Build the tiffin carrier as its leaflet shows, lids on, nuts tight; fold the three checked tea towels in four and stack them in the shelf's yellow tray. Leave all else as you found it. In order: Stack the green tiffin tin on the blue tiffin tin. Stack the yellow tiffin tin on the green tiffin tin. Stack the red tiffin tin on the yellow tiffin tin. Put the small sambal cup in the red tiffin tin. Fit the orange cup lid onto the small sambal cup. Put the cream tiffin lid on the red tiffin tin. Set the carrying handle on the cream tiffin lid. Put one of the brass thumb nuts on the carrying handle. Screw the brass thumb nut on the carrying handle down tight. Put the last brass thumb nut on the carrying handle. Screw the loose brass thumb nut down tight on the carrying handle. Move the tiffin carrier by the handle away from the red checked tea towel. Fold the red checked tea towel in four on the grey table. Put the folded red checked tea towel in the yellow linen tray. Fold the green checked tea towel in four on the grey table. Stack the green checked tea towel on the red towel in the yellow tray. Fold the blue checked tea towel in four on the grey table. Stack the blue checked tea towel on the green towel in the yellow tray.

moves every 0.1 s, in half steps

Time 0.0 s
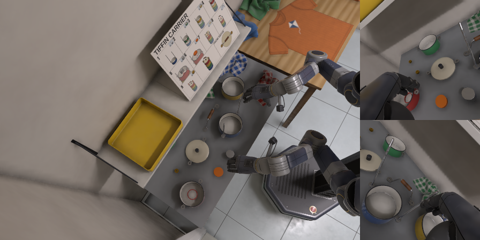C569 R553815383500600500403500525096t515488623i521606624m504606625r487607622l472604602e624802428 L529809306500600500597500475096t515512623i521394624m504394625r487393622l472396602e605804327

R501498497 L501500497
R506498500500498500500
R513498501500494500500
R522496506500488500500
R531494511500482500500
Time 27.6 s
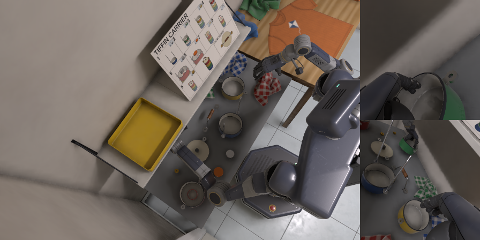C569 R568810417500600500401500489096t515488623i521606624m504606625r487607622l472604602e652808416 L429858354492600505578510438096t516508624i523397625m506398627r490460566l478461560e503815274

L510496493508504515500
L509498492506504513500
L507496493507504510500t502526487i501491497
L507496496505504506500i501490496m497464487
L506496497503502503500i502489496
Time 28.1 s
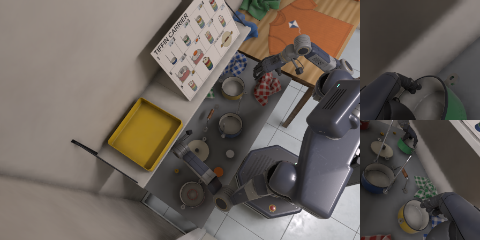C569 R568810417500600500401500489096t515488623i521606624m504606625r487607622l472604602e652808416 L430858353482598512574521437096t516512623i523399626m506399626r490460566l478461560e509820270

Lt502525488i502488496
Lt502525488i502487495
Lt502524488
Li502486495
L501498499i502485494
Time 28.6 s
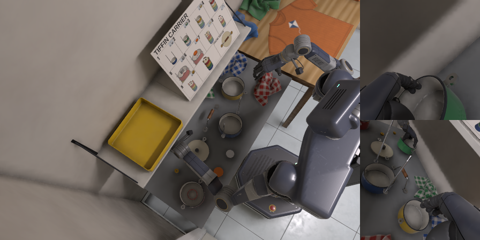C569 R568810417500600500401500489096t515488623i521606624m504606625r487607622l472604602e652808416 L430858353482598512574522437096t516511623i523398625m506398626r490460566l478461560e510820270

Lt502524489i502485494
hold
Lt502524489i502485494
Lt502525489
Lt502525489i502484493
hold
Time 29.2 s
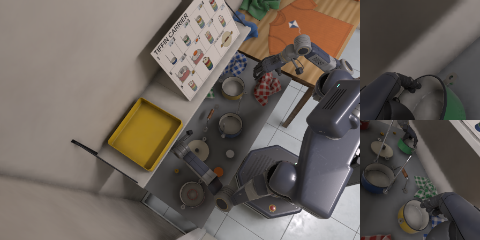C569 R568810417500600500401500489096t515488623i521606624m504606625r487607622l472604602e652808416 L430858353482598512574522437095t516507624i523398625m506397625r490460566l478461560e510820270

Li502483492
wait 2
Li502482491
Lt502527488
hold
Li503482491
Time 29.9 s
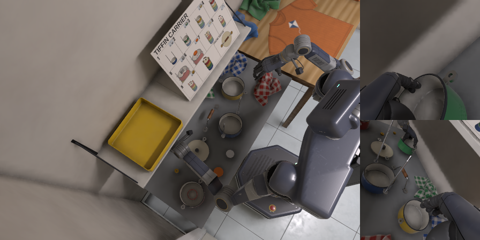C569 R568810417500600500401500489096t515488623i521606624m504606625r487607622l472604602e652808416 L430858353482598512574522437096t515508624i524397625m506397625r490460566l478461560e510820270

hold
Li503481491
hold
hold
Li503481491
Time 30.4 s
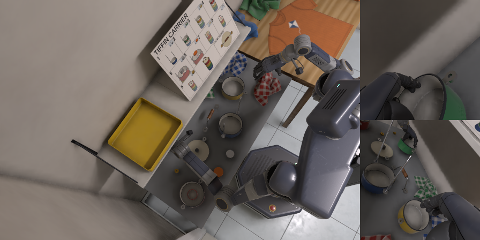C569 R568810417500600500401500489096t515488623i521606624m504606625r487607622l472604602e652808416 L430858353482598512574522437096t515507625i524396625m506396625r490460566l478461560e510820270

Lt503528488
hold
hold
Li503481490
Lm496466487
Lt502530487i503482491
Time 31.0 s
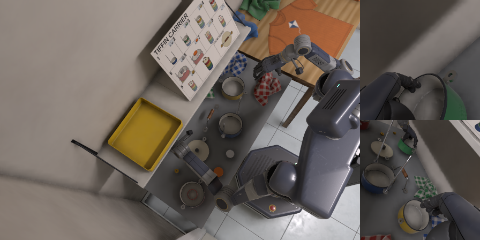C569 R568810417500600500401500489096t515488623i521606624m504606625r487607622l472604602e652808416 L430858353482598512574522437095t516506625i524396625m507396626r490460566l478461560e510820270

hold
Lt502530486
L501504499t502531486
L501512499m496466487
L501516499t502530486
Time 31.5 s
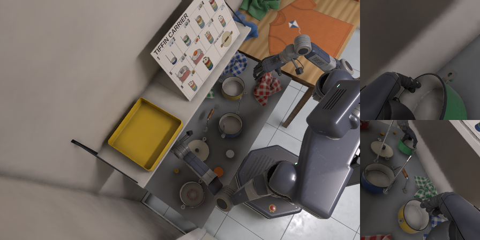C569 R568810417500600500401500489096t515488623i521606624m504606625r487607622l472604602e652808416 L430860353482598512574522437096t516507625i524396625m506396625r490460566l478461560e510821270

L501514499i503481490
L501508499i503481490
hold
hold
hold
Lt500506497i501501499m499495498
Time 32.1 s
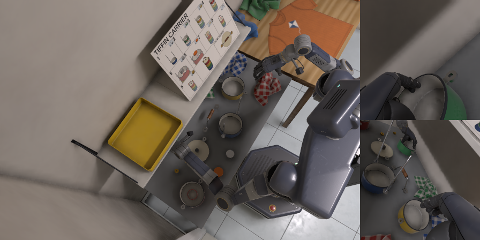C569 R568810417500600500401500489096t515488623i521606624m504606625r487607622l472604602e652808416 L430861353481597513574523436096t515507625i524396625m507396625r490460566l478461560e510821270

Lt500499499i500508500m500502499
Lt500496500i500509500m500505500
Li500506500m500507501
Li500502500m500507501
L501500499t500500501m500505500
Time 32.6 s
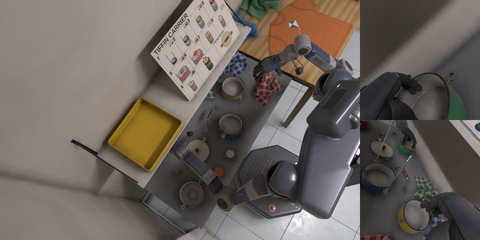C569 R568810417500600500401500489096t515488623i521606624m504606625r487607622l472604602e652808416 L430862353482597513574522437087t515504624i524404625m507401625r490460566l478461560e510821270

Lt500488503i499509501m500507500r500500499l501500499
Lt500502500i500501500m500502500r500501500
Lt500502498
Lt500506498
Lt500501499
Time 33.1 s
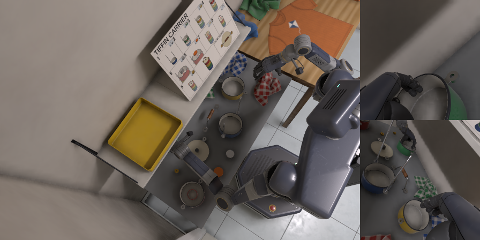C569 R568810417500600500401500489096t515488623i521606624m504606625r487607622l472604602e652808416 L430862353482598512574522437081t515502625i524406626m507406625r490460566l479461559e510821270

Lt500491501i500505500m500505500r500499499
Lt501474501i499513501m499513499r500500497l500500498
Lt501466498i499517500m499516498
Lt500507498i500494499m500494500r500500501l500500501
Lt499520499i501488499
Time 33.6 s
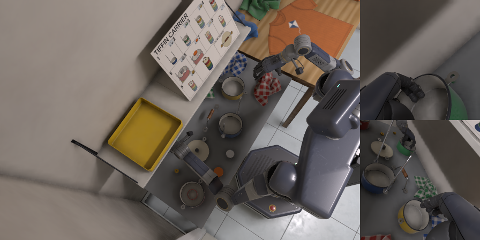C569 R568810417500600500401500489096t515488623i521606624m504606625r487607622l472604602e652808416 L430862353482598512574522437044t516477625i523419626m506418624r490460564l479461558e510821270

hold
Lm500496500
L501496499t500497499i500505500m500505500
L501486499500496500500t500490500i500512500m500512500
L501472499501492501500t500490500i500512500m500512500e496496498
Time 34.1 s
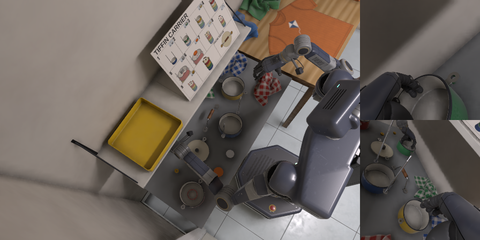C569 R568810417500600500401500489096t515488623i521606624m504606625r487607622l472604602e652808416 L430861353482598512575522437070t515496624i524412625m506411625r490460566l479460560e510821271

L501460499503488500500t500489500i500511500m500511500
L504452496503484497500t500495500i500502500m500502500
L518456490501486499500t501480497i499509499m500508498r500499498l500500498
L531468480501490501500t500497500i500505500m500505500r500499500l500501500
L541484474t500497500i500505500r500500501
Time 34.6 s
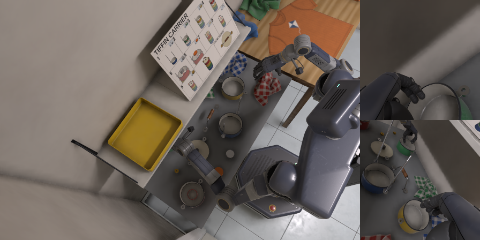C569 R568810417500600500401500489096t515488623i521606624m504606625r487607622l472604602e652808416 L434850351480597512582523447038t515477624i523425625m506424624r490459565l479461559e513823269

L545496473t500499500r500500501l500500501
L541508474t501481496i499508499m500507498r500500498l500499498
L535516476t500495499i500503499m500503499r500500499l500499500
L522524486t501484496i499510498m500510497r500500498l501500498
L510530493t499510502i501497501m500498501r500500501l500500501e514506495
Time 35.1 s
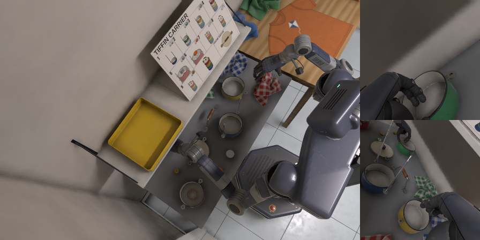C569 R568810417500600500401500489096t515488623i521606624m504606625r487607622l472604602e652808416 L443853345480597512582524448024t516469622i523431624m506430624r490460565l479460558e524829266

L504534499
L501530499m500495502
L501528499t500505501
L501524499
L501514499
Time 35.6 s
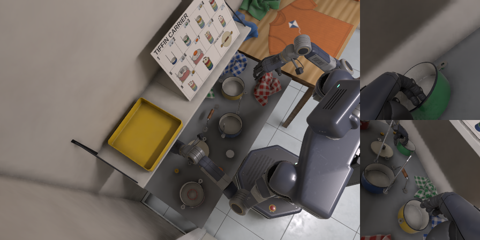C569 R568810417500600500401500489096t515488623i521606624m504606625r487607622l472604602e652808416 L444861344480597512582523447036t515479624i524428626m506428625r490459566l478460559e527830266

hold
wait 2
Lt500494500i500506500m500505500
hold
Lt500494500i500506500m500505500
Lt500495500i500506500m500505500
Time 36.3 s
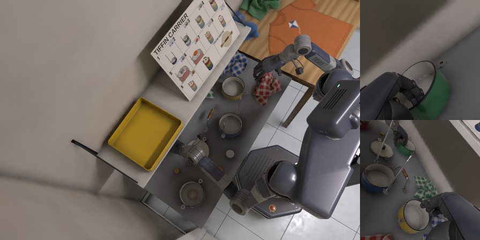C569 R568810417500600500401500489096t515488623i521606624m504606625r487607622l472604602e652808416 L444862344480597512582523447026t515473624i524434626m506432625r490459566l478460559e527830267

Lt500496500i500506500m500505500
Lt500496500i500506500m500505500
Lt500496500i500506500m500505500
Lt500495500i500506500m500505500
Lt500495500i500506500m500505500
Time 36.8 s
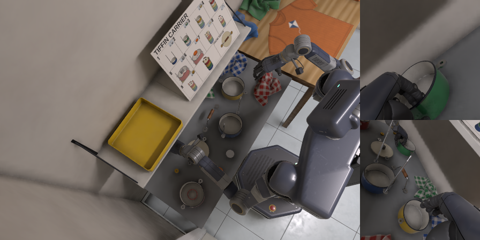C569 R568810417500600500401500489096t515488623i521606624m504606625r487607622l472604602e652808416 L444862344480597512582523447011t515467625i524442626m506440625r490459566l478460559e527830267

Lt500495500i500507500m500505500
Lt500495500m500505500
Lt500500499m500505500
Lm500505500
Lt502482494i497512496m499506497r500500499l501500499
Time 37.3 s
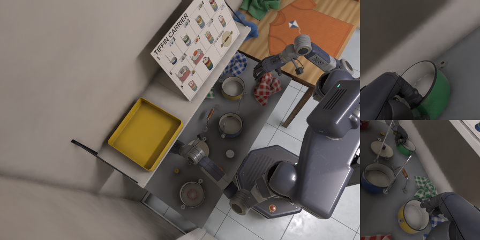C569 R568810417500600500401500489096t515488623i521606624m504606625r487607622l472604602e652808416 L444862344480597512582523447004t515466624i525448626m506447626r490459566l478460559e527830267

Lt504465484i494518492m499512492r500500497l501500498
Lt507454473i492523488m498517487
Lt507456474m498519487r500500497l501500497
Li491519490m497522486r500500497
Li492520490l500500498
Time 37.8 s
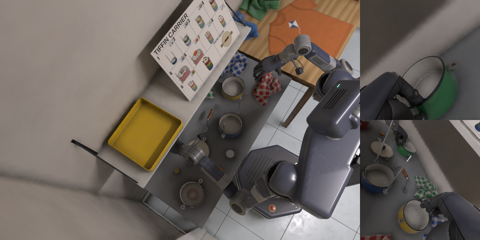C569 R568810417500600500401500489096t515488623i521606624m504606625r487607622l472604602e652808416 L444862344480597512582523447000t512461624i524452625m507446625r490460562l479460556e527830267

L501494499t510457474r500500497l500500498
L501488499
L501480499t511457474m498523485r500500497l500499498
L500478497501500499500
L500478497
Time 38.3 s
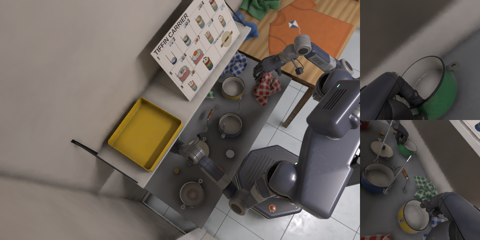C569 R568810417500600500401500489096t515488623i521606624m504606625r487607622l472604602e652808416 L444859344481597512582522447000t512462624i524452625m507446625r491460558l479460553e526830266

L501480499t511457474r499499498l500499498
L501486499
L501492499
Lt512457474r500498499
hold
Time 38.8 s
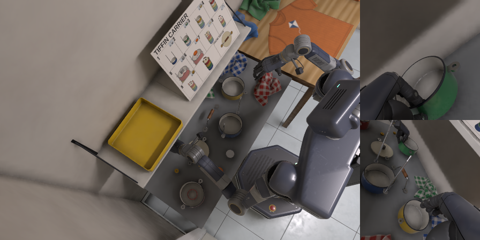C569 R568810417500600500401500489096t515488623i521606624m504606625r487607622l472604602e652808416 L444856344481597512582522447000t513462624i524452625m507446625r490458556l478459551e525829266

hold
hold
R503500500500496500500 L510490493501498501500
R501502501500492503500 L519480488500496500500
R501504504498488504500 L529468485500494500500
